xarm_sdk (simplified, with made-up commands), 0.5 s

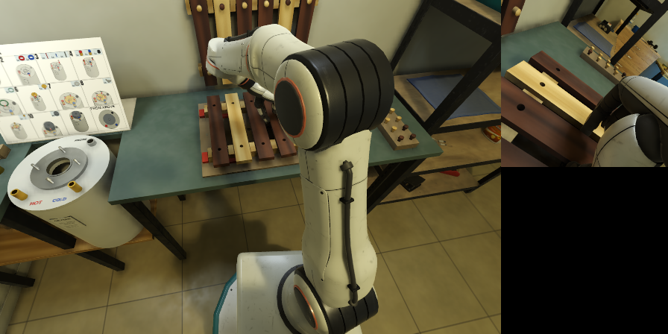R 620 44 60, 1 -13 -99, 16 -98 13, 26, tips 21 35 176, 21 100 178, 9 64 89, -14 60 80, -31 60 73. Camera 14 155 603, 58 -2 -82, -3 -100 0
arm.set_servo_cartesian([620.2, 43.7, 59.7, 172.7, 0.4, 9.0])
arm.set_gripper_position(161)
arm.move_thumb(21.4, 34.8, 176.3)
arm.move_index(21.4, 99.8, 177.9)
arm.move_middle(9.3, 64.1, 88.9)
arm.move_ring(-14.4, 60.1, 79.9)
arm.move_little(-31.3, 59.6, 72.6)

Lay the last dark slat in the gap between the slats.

arm.set_servo_cartesian([620.8, 39.6, 53.4, 179.6, 0.3, 9.1])
arm.set_gripper_position(70)
arm.move_thumb(23.3, 56.2, 171.3)
arm.move_index(23.9, 77.7, 172.8)
arm.move_ring(-14.7, 60.4, 79.9)
arm.move_little(-30.8, 59.6, 72.4)
